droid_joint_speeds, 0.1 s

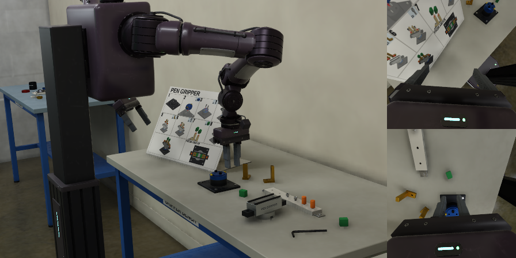R joints 82 33 -110 109 -68 -14 70, 380 -109 100, 0 0 -100, -100 -8 0, 26. L joints -24 126 -59 122 29 19 -117, 277 392 156, 37 -45 -82, -77 -64 0, 110. Torso joints 830. Base. Camera -551 -1636 621, 45 86 -22, 88 -47 -5

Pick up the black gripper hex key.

[0.13, 0.63, -0.12, 0.15, 0.09, 0.06, -1.00, 0.77, 0.00, 0.00, 0.00, 0.00, 0.00, 0.00, 0.00, 0.00, 0.000, 0.000, 0.000, 0.00]
